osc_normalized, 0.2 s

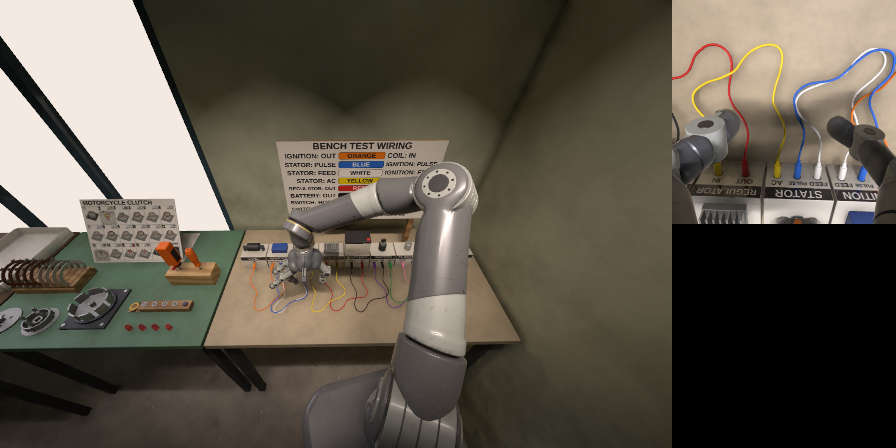R 537 122 155, 0 0 -100, 22 98 0, 73, tips 0 -49 176, 30 124 157, 0 47 178, -30 125 157. Base. Camera 21 138 907, 71 -17 -68, -23 -97 0

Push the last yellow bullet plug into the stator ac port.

done
